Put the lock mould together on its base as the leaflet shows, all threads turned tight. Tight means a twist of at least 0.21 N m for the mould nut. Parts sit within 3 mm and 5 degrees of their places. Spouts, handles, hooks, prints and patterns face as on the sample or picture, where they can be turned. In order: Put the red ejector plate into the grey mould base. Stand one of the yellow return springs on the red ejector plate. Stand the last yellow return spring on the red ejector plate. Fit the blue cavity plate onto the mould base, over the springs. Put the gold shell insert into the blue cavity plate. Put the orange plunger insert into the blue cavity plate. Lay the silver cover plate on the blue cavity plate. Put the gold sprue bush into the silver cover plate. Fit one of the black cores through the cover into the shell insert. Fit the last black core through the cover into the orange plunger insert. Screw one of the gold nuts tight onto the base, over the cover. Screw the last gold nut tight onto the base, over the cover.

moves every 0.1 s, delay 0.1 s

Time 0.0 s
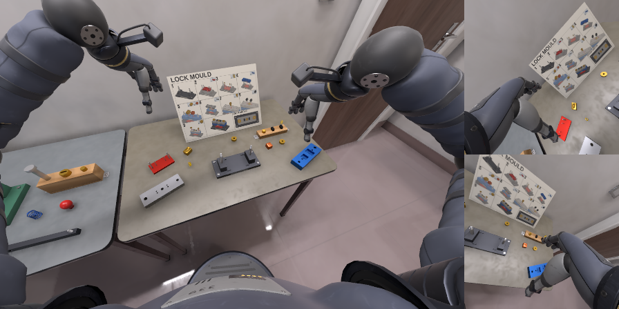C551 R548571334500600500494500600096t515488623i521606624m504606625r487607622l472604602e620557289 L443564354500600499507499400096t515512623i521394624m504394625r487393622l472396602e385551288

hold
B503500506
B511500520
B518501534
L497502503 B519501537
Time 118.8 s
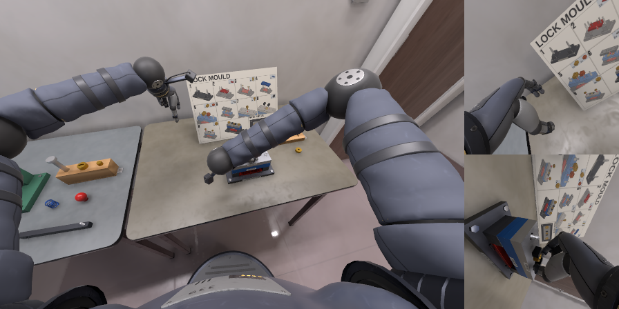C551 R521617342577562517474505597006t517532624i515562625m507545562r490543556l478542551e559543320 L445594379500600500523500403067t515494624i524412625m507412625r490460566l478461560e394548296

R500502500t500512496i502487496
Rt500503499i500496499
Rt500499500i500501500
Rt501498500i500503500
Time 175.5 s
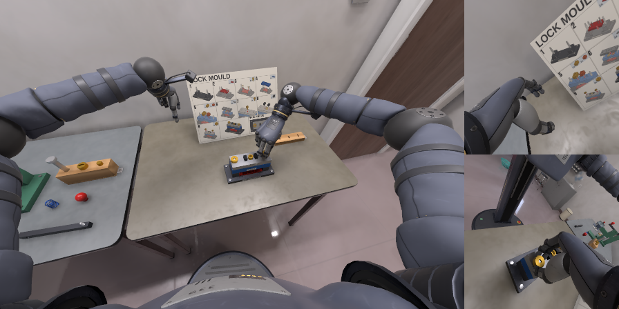C551 R534616345493600493431490428019t515529624i523562625m506563625r490540560l479539554e599557308 L445594379500600500523500403067t515494624i524412625m507412625r490460566l478461560e394547296

R501500499500539500500t501521493i498489496m500488495r500501498l500501498e533494475
R501500500500540500500
R501500500500540500500r499501499
R501500500501539501500t502521493r499501499l500501499e523487476 Le500500500
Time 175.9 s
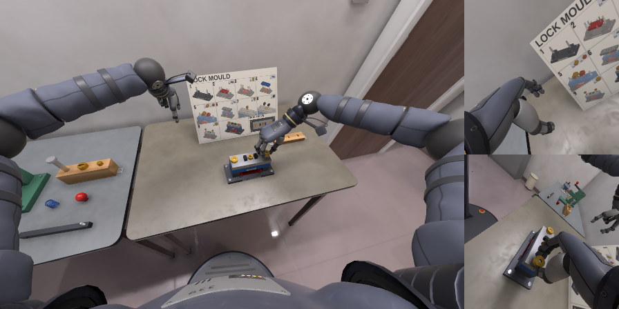C551 R534616345491600498403491480019t515529624i524562625m507564625r491541558l479540552e613555297 L445595379500600500523500403067t515494624i524412625m507412625r490460566l478461560e394547296

R501500500501537500500
R501500500500532500500e510480487
R501500500500527500500m499487494r500501499l500501499
R501500500500525500500
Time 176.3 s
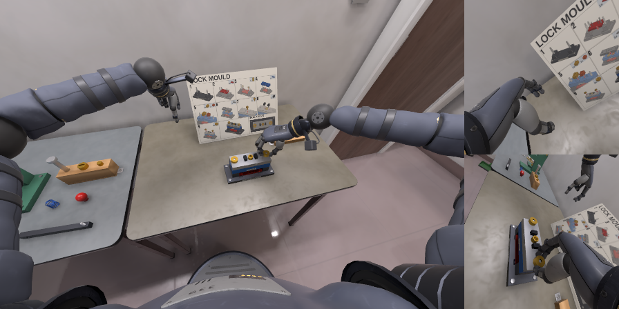C551 R534616345491600503405491528019t515529624i524562625m507564625r490542557l478541551e620548289 L445595379500600500523500403067t515494624i524412625m507412625r490460566l478461560e394548296

R501500500500524500500e504496495
R501500499500524500500e505511495
R501500499500525500500e505520496
R501500500500531499500e501526502
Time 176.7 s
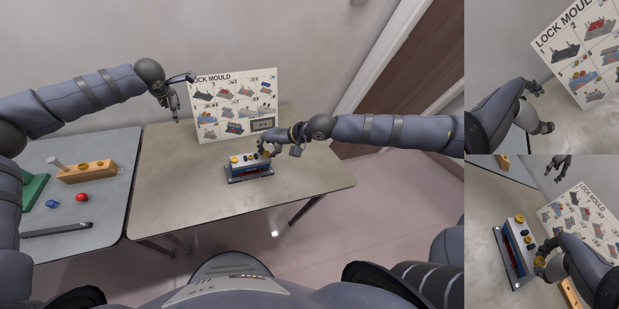C551 R534616344493600506424490565019t513529624i524562625m507564625r490542556l478542551e622547287 L445595379500600500523500403067t515494624i524412625m507412625r490460566l478461560e394548296

R501500500500538499500t506520493m498485494r500501500
R501500501500540500500
R501500501501538500500
R502499501501524500500
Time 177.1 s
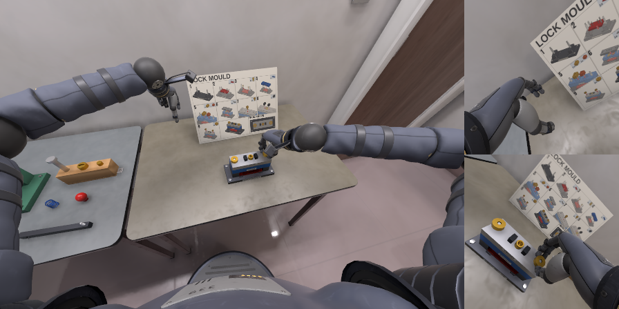C551 R534616344497600509466491594018t511530624i524561625m505564625r490543556l478542551e619556291 L445594379500600500523500403067t515494624i524412625m507412625r490460566l478461560e394548296

R502499501500509500500t509520494m501487495
hold
Rt511521493m500487494
hold
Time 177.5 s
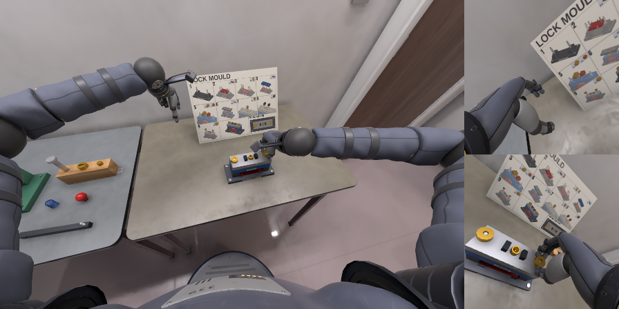C551 R534616345498599510486490599018t510530624i525561625m506563626r490543556l478542551e616557295 L445594379500600500523500403067t515494624i524412625m507412625r490460566l478461560e394548296

hold
R502499500500515499500
R502499500500529500500t512522493e476503522
R498500499500532500500i498487496m500491496
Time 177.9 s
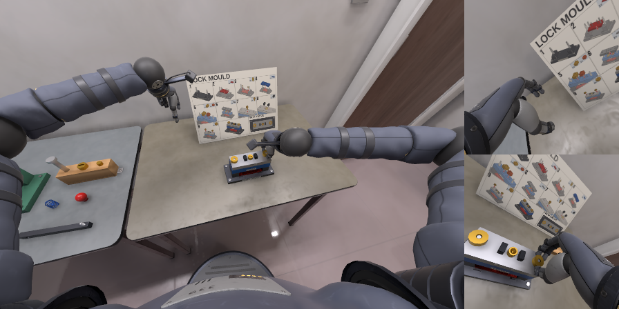C551 R534616345500599510501490599017t513530624i524563625m506561624r490543556l478542551e614558297 L445594379500600500523500403067t515494624i524412625m507412625r490460566l478461560e393548296

R497500499499533500500
R497499500499533500500e465505524
R497499500500531500500t513521493i496486495m500494498
R497499500500519500500
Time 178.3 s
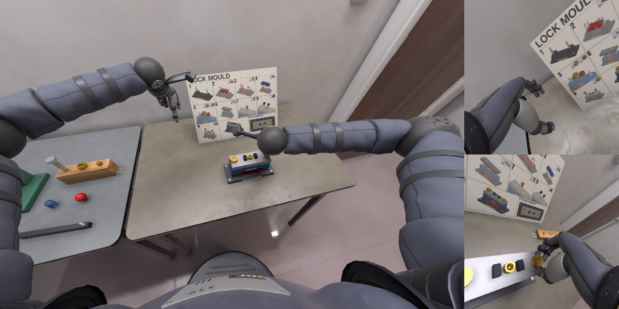C551 R534616345504600509543490590015t509531623i526563626m506558623r490543556l478542551e601560307 L445594379500600500523500403067t515494624i524412625m507412625r490460566l478461560e394548296

R495499501499507500500t516520493i497486495m500497499
L498500500
hold
hold
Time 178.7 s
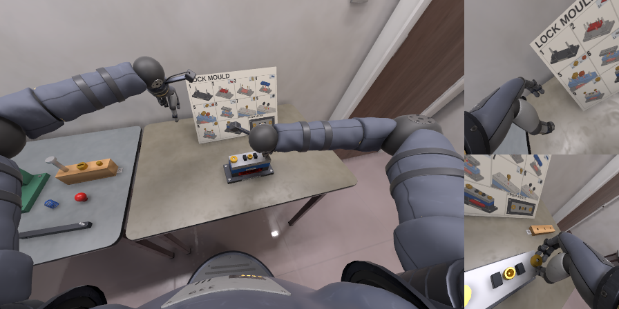C551 R535616344506600508558490581013t510532623i525562625m506557623r490543556l478542550e596561310 L445594379499600500523500403067t515494624i524412625m507412625r490460566l478461560e393548296

Rt517520493i496485495 L499501500
Rt512515495i497489496m500498499
Rt505505499i499496499m500499500
R495498502t500499500i501500500m500501500
Rt501498500i501502500m500502500
R496497501t502497500i501503500m500503500
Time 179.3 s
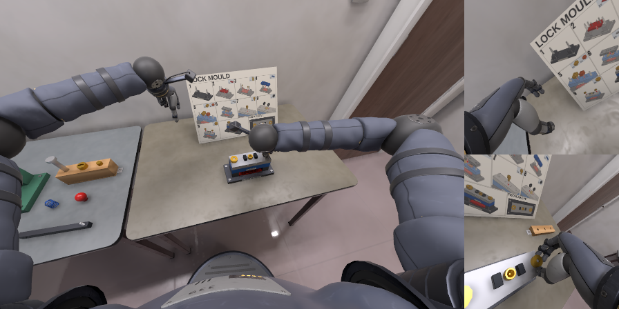C551 R534616345506599508558490581016t507530623i524563626m506558624r490543556l478542551e596561309 L445594378500600500523500403067t515494624i524412625m507412625r490460566l478461560e393548296

R497497501498500502500t503497500i500504500m500503500 L500500500
R498497501495499503500t505495501i500505500m500508500r500498503l500498504
R500497500494499504500t506495501i499504500m501509501l500499503
R501498500495498504500t504498501m501508501r500498507l501498506
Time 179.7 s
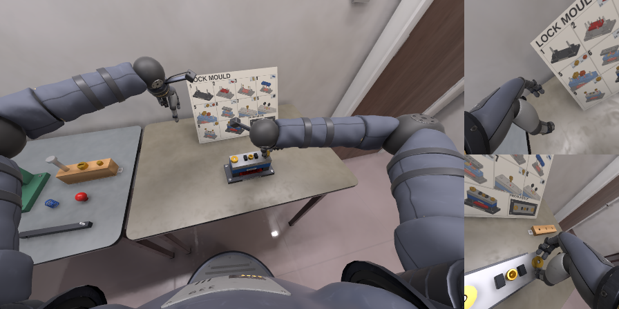C551 R534614345503600504558495582027t511525624i525568626m506566624r490542558l478541552e597561309 L445594378500600500523500403067t515494624i524412625m507412625r490460566l478461560e394548296

R501499500496485502500m500503501r500500504l501499503
R500500500498471500500t501501500r500500503l500500502
R501500499500465500500m500499500r500500502l500500502e529491480 L501499500
R500500499500464501500 L500499500
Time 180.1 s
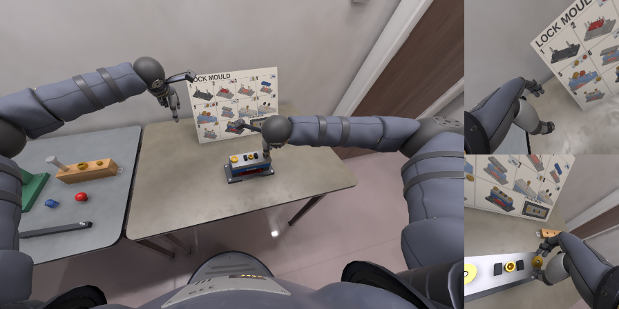C551 R534614345500600499532500595032t514524624i524570626m506571625r490541563l478540556e604560305 L445594378500600500523500403067t515494624i524412625m507412625r490460566l478461560e394548296

R499500500500464501500r500500502
R500500500500464500500r500500502l500500502
R500500500500464500500
R500500500501466501500r500499501l501500501e517494482
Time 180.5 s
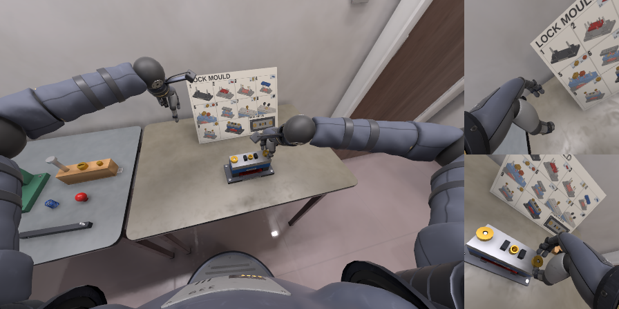C551 R534614345501600499477501597031t515524624i524570626m506570625r490541565l478539559e615557296 L445594379500600500523500403067t515494624i524412625m507412625r490460566l478461560e394548296

R501501500503479502500
R501503499505493503500
R500504498505499503500 L500500500
R500504499505500503500
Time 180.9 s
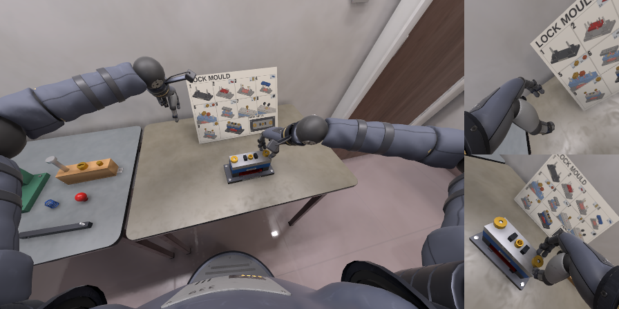C551 R534615345498600505453495588031t515524624i524570626m506570625r490540566l479539559e620557290 L445594379500600500523500403067t515494624i524412625m507412625r490460566l478461560e394548296

hold
hold
hold
R500500499t500504500i500494500m500495500
hold
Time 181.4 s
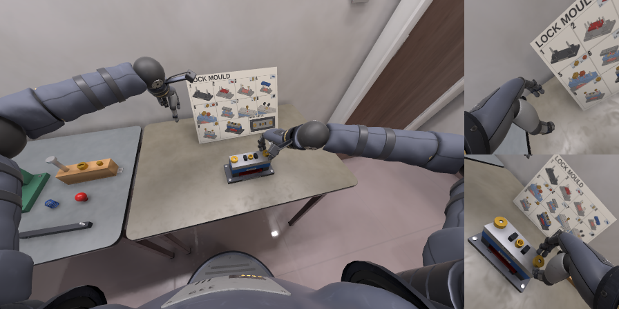C551 R534616345496600508453491588031t515524624i524570626m506570625r490540566l479539559e621558288 L445594379500600500523500403067t515494624i524412625m507412625r490460566l478461560e394548296

Rt500504500i500494500m500495500
Rt500504500i500494500m500495500
Rt500501500i500499499m500499500
Rt501510498i499494498m500495498r500500499l500500499
Rt502522493i498489496m499490495r500500497l500500497
Rt503530488i497484494m499485493
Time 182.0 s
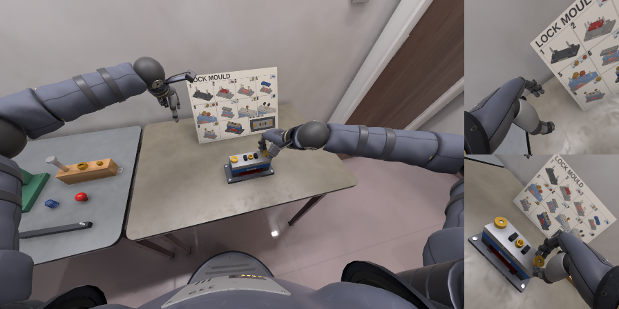C551 R534616345496600508453491588021t515528624i524564625m507565626r490540566l479539559e622558288 L445594379500600500523500403067t515494624i524412625m507412625r490460566l478461560e394548296

R500500500r500500497
R500500500t503529488i497483494m500485493r500500497l501501498
Rl501501498
R500500500r500500497l500501498
hold
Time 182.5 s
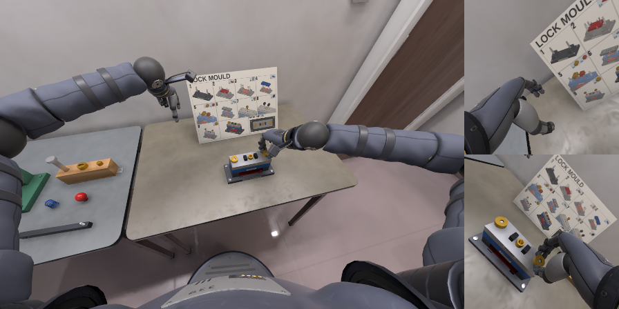C551 R534616344496600508453491588018t515530624i524562625m507564625r490540561l479540555e621558288 L445594379500600500523500403067t515494624i524412625m507412625r490460566l478461560e394548296

R499500499r500501497l500500498
R499500499501512500500
R499501500500533500500l500501498
R499500501500548500500m498484493r499501498l500501498
R499500502500554500500
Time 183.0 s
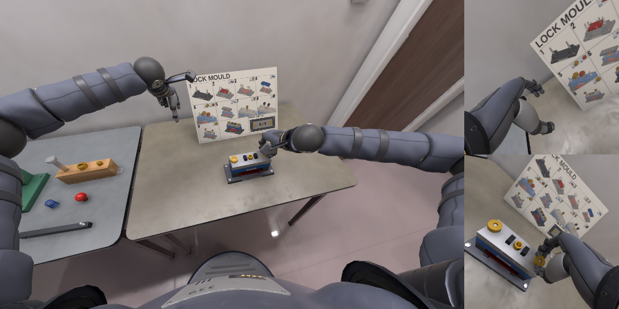C551 R533616344498600509475491596018t511531624i524562625m507565625r491541558l479541553e618560292 L445594379500600500523500403067t515494624i524412625m507412625r490460566l478461560e394548296

R501500502500557499500t513528489i497486495m499483493r499501499
R503500502500558499500e443505537
R503500501500550499500t521528489i497490496m499482492r500502500e453490529
R500499500500527499500t522528489i496488495
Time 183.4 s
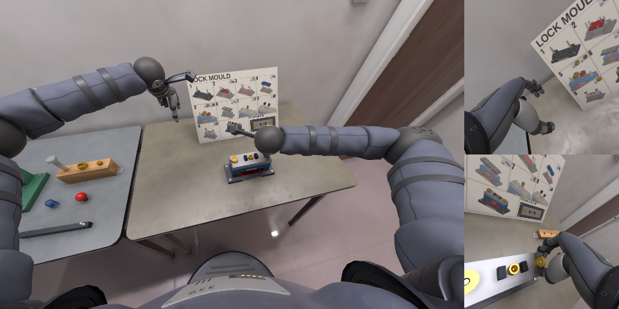C551 R533616345504600508554491583014t503533622i525559625m507564625r490542556l478542551e597566308 L445594379500600500523500403067t515494624i524412625m507412625r490460566l478461560e394548296

R499499500500508499500t523527489i495486494m498487494
Rt514524491i496485495m499490496
R496498502
R495499503t511522491i498485494m500494497e497495502 L497501500
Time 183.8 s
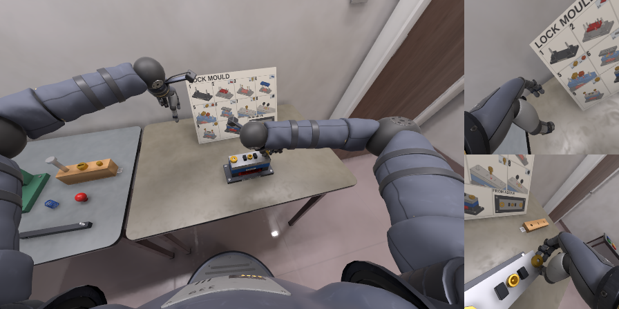C551 R534616345507600507572490568010t506535622i524562625m505557622r490543556l478542551e591565312 L445594379499600500523500403067t515494624i524412625m507412625r490460566l478461560e393548297

Rt511511497i498492497m501500499r500498502l501499502e498493502
Rt509496502i499502499m501508502r500496505l501498505e498492502
Rt508489503i500506500m501512503r500498508 L499501501
Rt510488503i499506500m501511502r500499507e498491502
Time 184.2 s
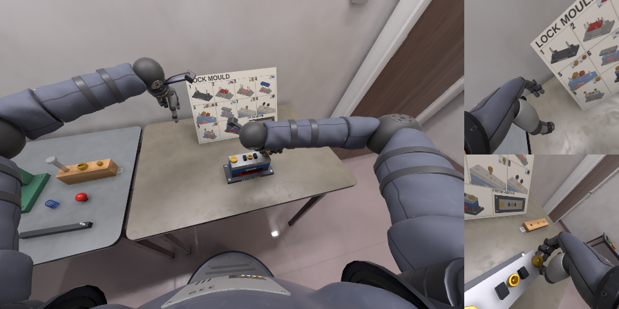C551 R534617345508599507573490568012t505535622i524564625m505560623r490541559l479540553e590563313 L445594378500600500523500403067t515494624i524412625m507412625r490460566l478461560e393548296

R499498502t511491502i499506500m501506501l500500502e498487502 L500501501
R501496500t505496500i499502500m500501500r500500502e499489501
R502492499t501500500l500500502e501489500
R502487500e501484500 L502499500
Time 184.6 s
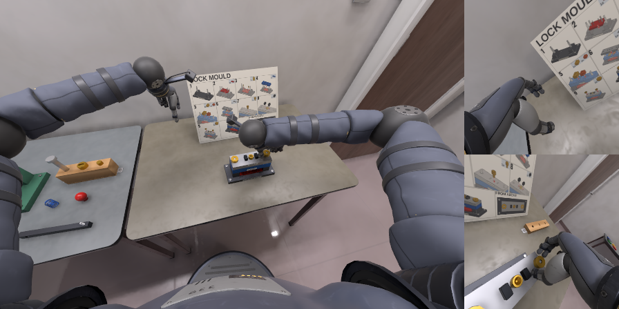C551 R534615345507599507572490568033t517522625i523570625m506570625r490540565l479540557e590558313 L445594378500600500523500403067t515494624i524412625m507412625r490460566l478461560e394548296

R501479500t498502500l500500502
R505474502t499501500e506471497
R516475506499499501500e513461491
R526477511497497502500e526460482 L499499499
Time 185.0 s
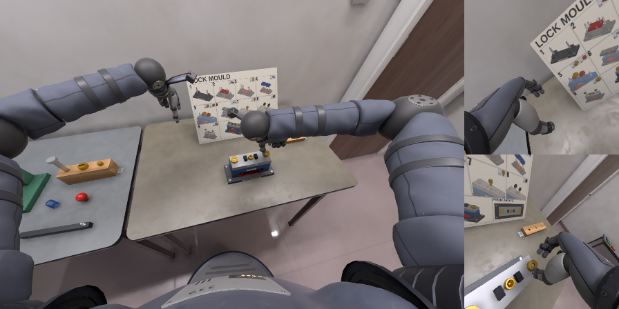C551 R535607345507600507572490568030t515524624i523570625m506569625r490540566l478540559e591550312 L445595379500600500523500403067t515494624i524412625m507412625r490460566l478461560e394548296

R536479515496496503500e533473476
R540482516497497504500e537488473
R540485516497497503500
R534489514498497502500
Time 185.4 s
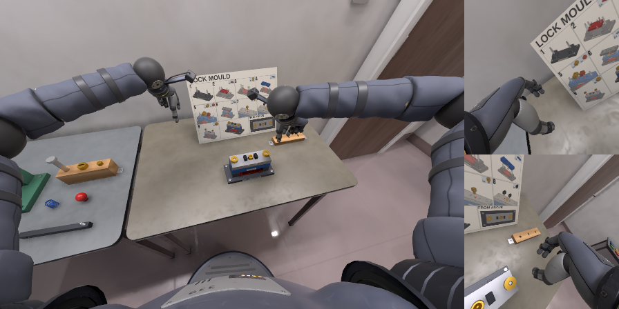C551 R549598351502600503569497572030t515524624i523570625m506569625r490540566l478540559e604537303 L445594378500600500523500403067t515494624i524412625m507412625r490460566l478461560e394548296

R523492510499498501500
R513495505
R505498502500500500500
hold
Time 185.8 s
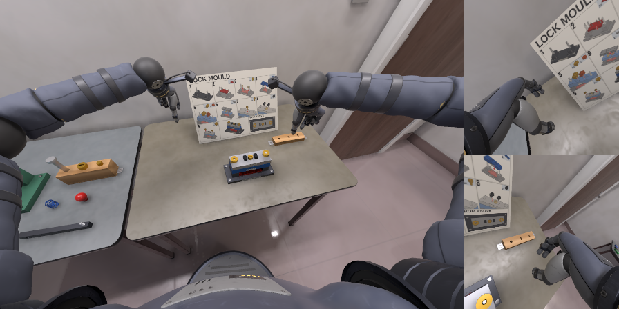C551 R560594355500600500567500574030t515524624i523570625m506569625r490540566l478540559e612538296 L445594378500600500523500403067t515494624i524412625m507412625r490460566l478461560e394548296

hold
hold
hold
hold
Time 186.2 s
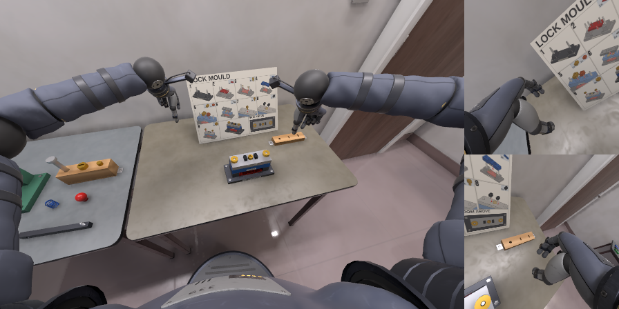C551 R560594356500600500567500574030t515524624i523570625m506569625r490540566l478540559e613538296 L445594378500600500523500403067t515494624i524412625m507412625r490460566l478461560e394548296

hold
hold
hold
hold
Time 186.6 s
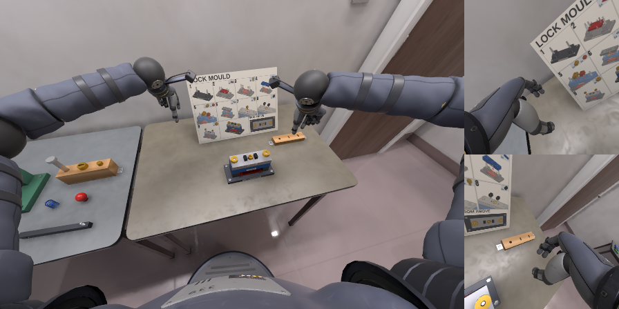C551 R560594356500600500567500574030t515524624i523570625m506569625r490540566l478540559e613538296 L445594378500600500523500403067t515494624i524412625m507412625r490460566l478461560e394548296

hold
hold
hold
L500500500
done
